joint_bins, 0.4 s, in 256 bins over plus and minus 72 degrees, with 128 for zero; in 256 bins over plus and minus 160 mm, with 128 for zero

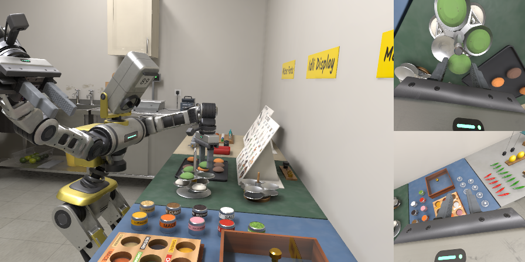R joints 158 69 -92 31 -99 96 -37, 352 -703 380, 83 -7 -56, -9 -100 0, 32. L joints 106 8 -86 77 -75 100 -67, 447 -16 111, -1 0 -100, -67 74 1, 52. Torso joints 271. Base. Camera 720 -1134 441, -27 95 -17, 96 28 4

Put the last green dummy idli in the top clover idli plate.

128 128 128 128 128 128 128 75 125 116 127 113 124 125 112 106 128 128 128 128
